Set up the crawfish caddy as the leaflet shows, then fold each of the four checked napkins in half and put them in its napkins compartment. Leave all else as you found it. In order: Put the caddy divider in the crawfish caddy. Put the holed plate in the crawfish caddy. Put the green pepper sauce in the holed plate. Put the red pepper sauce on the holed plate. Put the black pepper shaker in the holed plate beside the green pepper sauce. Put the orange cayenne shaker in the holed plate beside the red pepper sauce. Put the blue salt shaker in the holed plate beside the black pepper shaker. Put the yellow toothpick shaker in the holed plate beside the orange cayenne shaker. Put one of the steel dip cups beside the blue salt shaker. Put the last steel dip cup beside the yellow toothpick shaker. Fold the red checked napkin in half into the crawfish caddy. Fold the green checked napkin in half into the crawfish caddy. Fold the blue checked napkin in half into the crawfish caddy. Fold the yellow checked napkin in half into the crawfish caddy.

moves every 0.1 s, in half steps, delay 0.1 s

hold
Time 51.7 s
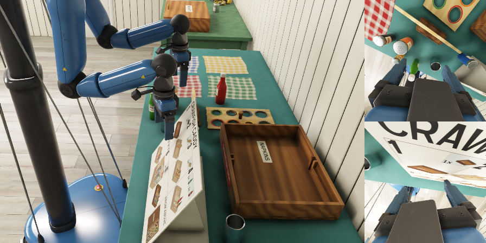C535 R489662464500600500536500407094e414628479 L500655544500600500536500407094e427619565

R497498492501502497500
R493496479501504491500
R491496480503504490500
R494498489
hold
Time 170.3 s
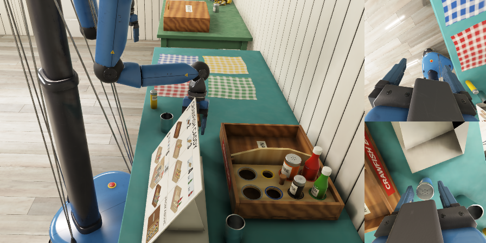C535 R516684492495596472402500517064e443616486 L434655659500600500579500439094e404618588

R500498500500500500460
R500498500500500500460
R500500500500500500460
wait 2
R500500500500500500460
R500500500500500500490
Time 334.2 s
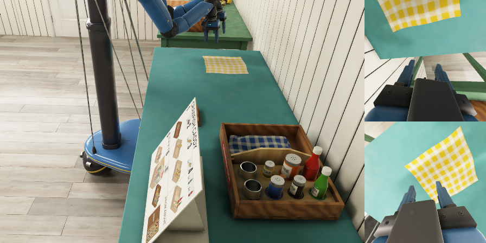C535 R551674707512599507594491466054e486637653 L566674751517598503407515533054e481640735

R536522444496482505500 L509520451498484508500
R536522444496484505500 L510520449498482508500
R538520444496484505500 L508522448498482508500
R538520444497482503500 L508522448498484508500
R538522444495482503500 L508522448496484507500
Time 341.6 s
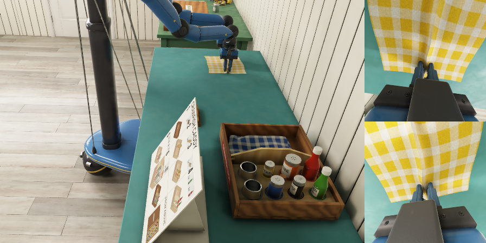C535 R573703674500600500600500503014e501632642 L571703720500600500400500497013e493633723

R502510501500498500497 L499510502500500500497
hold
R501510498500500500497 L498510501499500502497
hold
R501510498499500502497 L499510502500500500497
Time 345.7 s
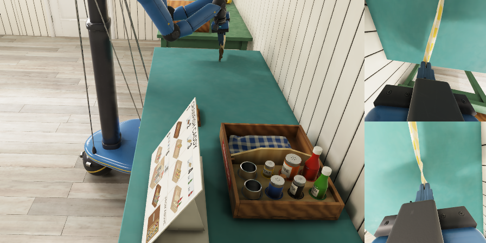C535 R562669693518598508597484480002e489638645 L571670738523597505404522519002e483640729

R471478552504516495500 L498480545500516492500
R471478552503516497500 L498480545502516492500
R471480552501516496500 L498480545502516494500
R471480552502516494500 L499478543502516494500
R473480553502516494500 L497478543500516492500
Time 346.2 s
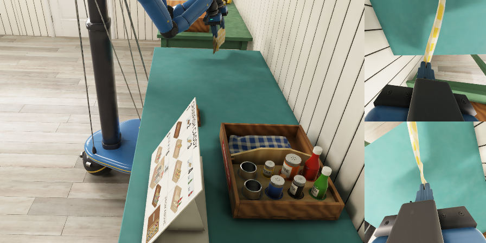C535 R554664708524597507591480465002e486637652 L571664751530595501410528535002e481640734

R474478551501516496500 L497480543500516492500
R472480550501516496500 L497480541500516494500
R473480553502516494500 L497480541500516494500
R475480553502516494500 L497480541500514492500
R476480551501514496500 L496480538500514492500
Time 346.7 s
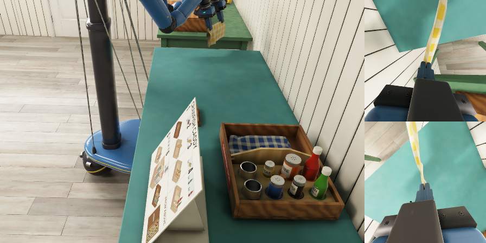C535 R547658723530595504583476450002e484633661 L570658762537593496419534548002e481639741

R478484542501510496500 L496484530499512496500
R486488529501508496500 L498490522501508498500
R492494514 L499494510501504498500
hold
hold
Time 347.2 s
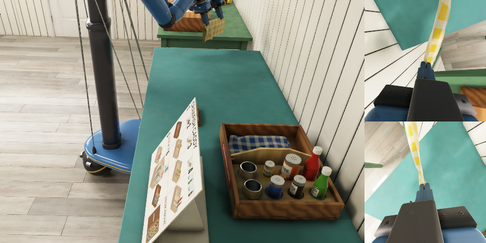C535 R543655732533594502579474444002e482629669 L569655769540591492425537554002e481638745

L500500500
hold
hold
hold
hold
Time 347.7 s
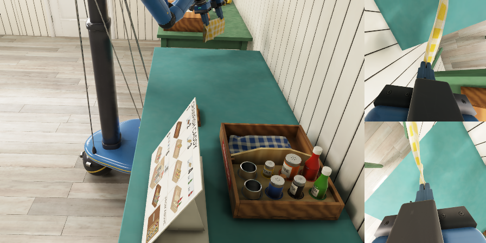C535 R543655731533594502579474444002e482630668 L569655769540591492425537554002e481638745

hold
hold
hold
hold
hold
hold
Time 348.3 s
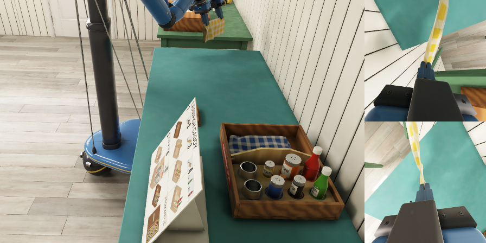C535 R543655731533594502579474444002e482630668 L569655769540591492425537554002e481638745

hold
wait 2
B500495496
B500484489
B499472481
B499462473
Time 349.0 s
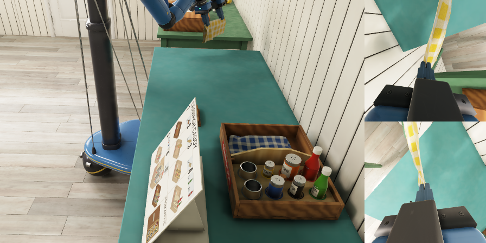C535 R544655728533594501578474443002e483630664 L571656765540591491426538555002e482638741

B498452466
R500496490 B498445462
B497441459
B497439456
B497439456
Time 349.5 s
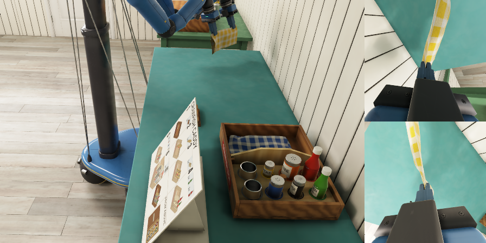C535 R552655682533595498570474433002e483629629 L583655715538592486433537565002e492638705

B497441458
B497446461
B498453466
B499461472
B500471480
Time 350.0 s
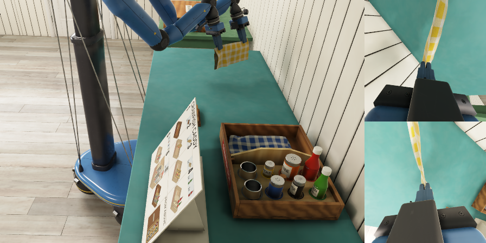C535 R553655630532595493558475423002e476630589 L589655657535592481444537574002e498638662

B500483488
B501494494
B505493488
B511482474
B517470459
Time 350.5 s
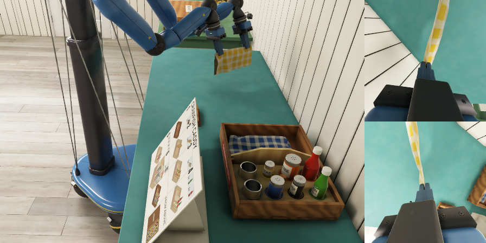C535 R552654615532594491554474420002e474630576 L590655640535591478449538577002e499638648

B522461447
B526455438
B527452435
B526453435
B523457440
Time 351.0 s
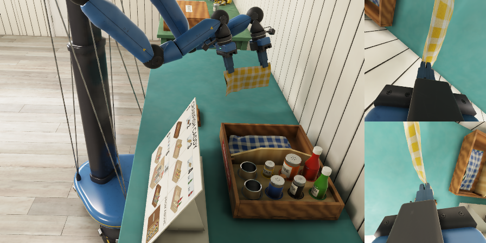C535 R559655560529595485536475410002e473629541 L601655577529592472466537586002e514638606

B519464449
B515473461
B510484476
hold
hold
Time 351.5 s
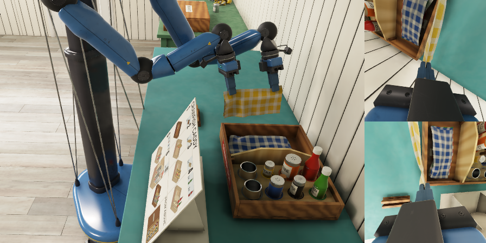C535 R553655517526595480520475405002e467630513 L598655526524592468481536591002e518638570

hold
hold
hold
hold
hold
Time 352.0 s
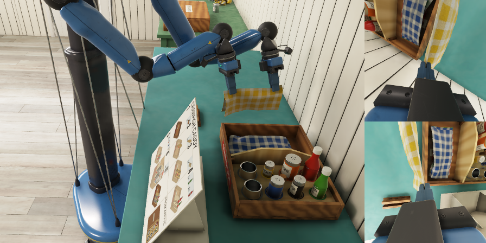C535 R554655519526594479520474405002e467630513 L599655528524591467481538591002e518638570

hold
hold
hold
hold
hold
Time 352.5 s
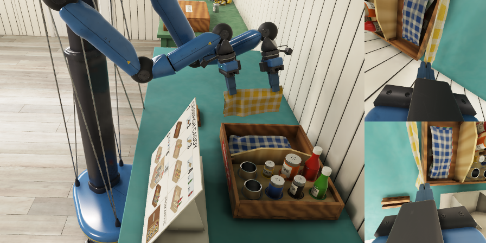C535 R554655518526594480520474405002e467630513 L599655528524591467481537591002e518638570

hold
hold
hold
hold
hold
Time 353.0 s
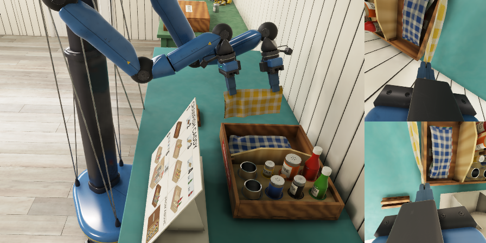C535 R554655518526594480520474405002e467630513 L599655527524591467481537591002e518638570

hold
hold
hold
hold
hold
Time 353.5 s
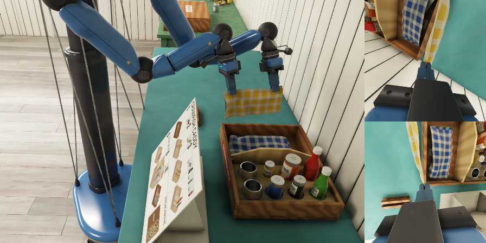C535 R554655518526594480520474405002e467630513 L599655527524591467481537591002e518638570

hold
hold
hold
hold
hold
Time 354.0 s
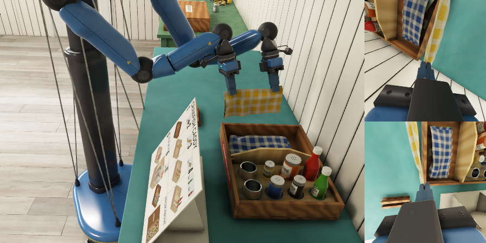C535 R554655518526594480520474405002e467630513 L599655527524591467481537591002e518638570

hold
hold
hold
hold
hold
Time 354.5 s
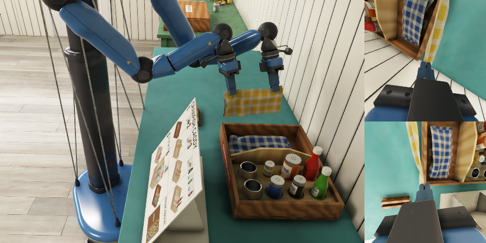C535 R554655518526594480520474405002e467630513 L599655527524591467481537591002e518638570

hold
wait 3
R503500492498502501500 L503498489500502500500
R504500482498506501500 L506498477500504500500
R508500473498508501500 L510498463499506498500
R511500465498508501500 L512498453497508499500
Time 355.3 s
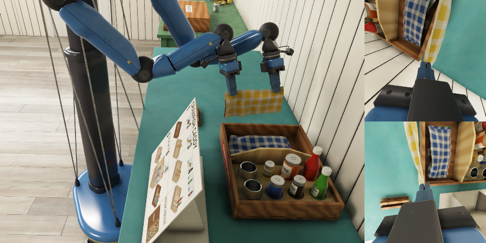C535 R554655516525594478518474405002e468629512 L599655525523591467483537591002e519638568

R512498462498508501500 L514498450498508501500
R512498462498508501500 L513498448498508501500
R512498462498510501500 L513498451497508499500
R510498463496510500500 L511498452497510499500
R512498462496508500500 L513498451498508501500
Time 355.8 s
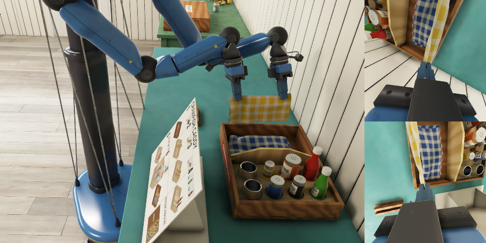C535 R558655506522594475510472404002e471627509 L603655511520591464490539592002e524633562

R512500462498508501500 L512500449498508501500
R511502460498508501500 L510502450497508499500
R508504460496506502500 L508504451497506499500
R506506459497506504500 L507506449497504499500
R506508456497506504500 L505508450497504499500
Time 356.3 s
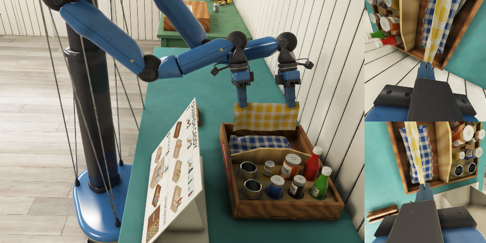C535 R561655495519594470504469405002e474624505 L606655497517590461497540591002e529626556

R505510457496504502500 L504510451495504498500
R504512455496504502500 L504512451495502498500
R501516454497504504500 L501514450496502500500
R500516453497504504500 L499516451496502500500
R500516453497502504500 L500516453495500498500
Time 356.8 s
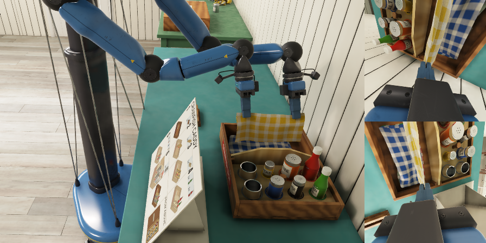C535 R562659482514593467500467406002e476622500 L607659482516589457499544590002e531621549

R498518454497502504500 L500516453495500498500
R499520455497502504500 L500518453495500498500
R500522457497502504500 L497522456
R499530471496502502500 L499532471497500499500
R499540489496500500500 L500540491
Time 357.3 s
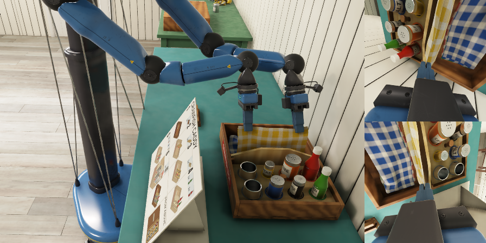C535 R562665469510593465499465406002e477620495 L607665469516587453500547588002e532615543

R500540513496498497500 L499540512502502499500
R499534532499498494500 L501534531504502500500
R499530541502498490500 L500530543505500502500
R499526546502496490500 L499526546505500502500
R499526546503496492500 L499524546507500501500
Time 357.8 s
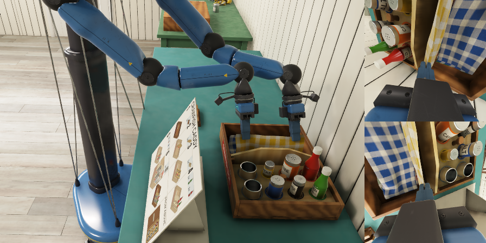C535 R562675473514592464499463407002e474624497 L607675473516588455501545589002e532616545

R499524546505498493500 L499524546507500501500
R502522546508498494500 L500524547505500502500
R500522547507498496500 L500522547504500500500
R500524547508498498500 L500522547504500498500
R499526546508500498500 L501526545504500498500
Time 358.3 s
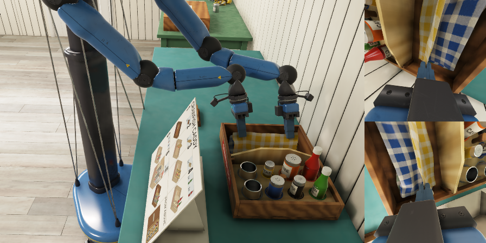C535 R562682486520593468499468405002e471628501 L607682486515590460500540591002e530623551

R500530543507500496500 L499530541504500498500
R499532537505498497500 L500532538504500498500
R500526530504498498500 L500526530
R499518521504500498500 L499520521502500499500
R500508509 L501510511
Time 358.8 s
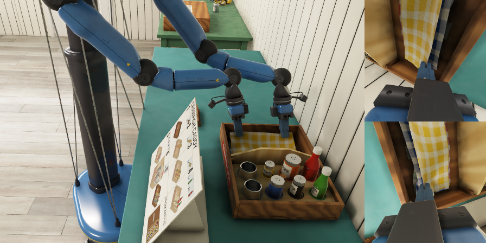C535 R562690497522594474499473404002e470628505 L607690497516591462501538592002e527628556

R499502503
hold
hold
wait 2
L499498498
R499500498
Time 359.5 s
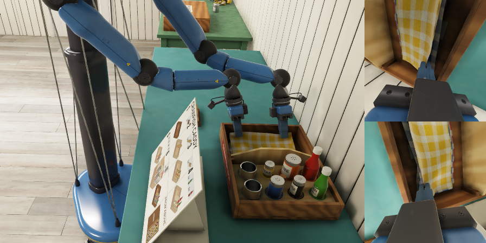C535 R562691499523594475499474403002e470628505 L608691499517591463501538593002e527628557

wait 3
R500498500500500500516 L500498500500500500516
hold
hold
R500500500 L498500501
hold
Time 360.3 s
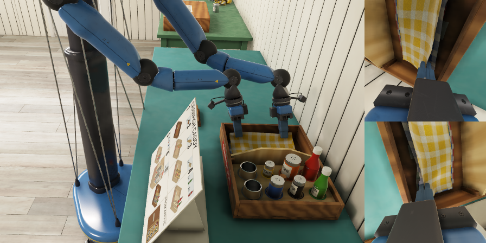C535 R562691498523594475499474403002e470628505 L607691498517591463501538593009e527628557

hold
hold
hold
R498488505 L502488504
R497474511501500502500 L502474508500498500500
R496460518503500501500 L503460514
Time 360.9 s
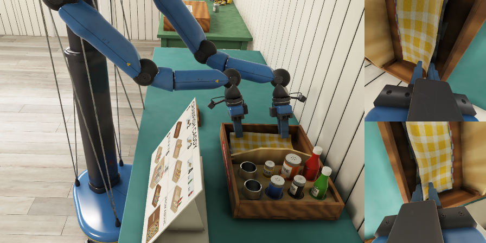C535 R562690499523594475499474403018e470628505 L608690499517591463501537593018e527628557

R498450522504498500500 L499452521
R493448522504496503500 L493450526502498499500
R487452523504496503500 L489452531504494500500
R482458523504492503500 L484456535505490502500
R479462520503488505500 L480460540506490503500
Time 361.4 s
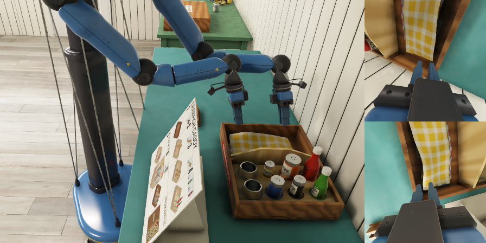C535 R561677504522595478502478403018e469629507 L607678505518592465498536593018e524632560

R478464518503488505500 L476464540506488503500
R478464518503488505500 L476464540506488503500
R479464520503488505500 L476466540507488505500
R481466519503488505500 L477466539506488503500
R483472515503490505500 L481472533506490503500
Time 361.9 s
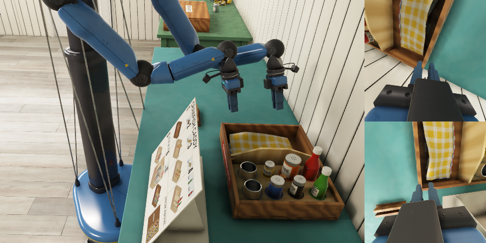C535 R555667510520597484514481403018e467631508 L600667516519594472487530594018e520636564

R488480511502494504500 L486480521504492503500
L494490510
R497498499 L497498504
hold
L500500500
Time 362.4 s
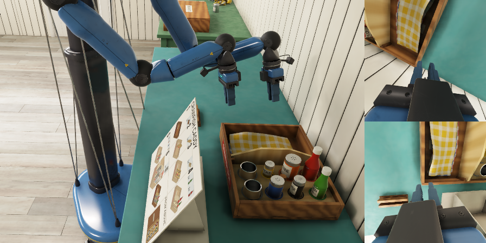C535 R552662512519597486519482403018e466631508 L597662521519595476481528594018e518637565

hold
hold
R492498506500496500540 L494498514500496500540
R484496513502490499540 L489496531500492500540
R476496519501486497540 L481496546499488498540
R471494526501482497540 L476494558498482496540
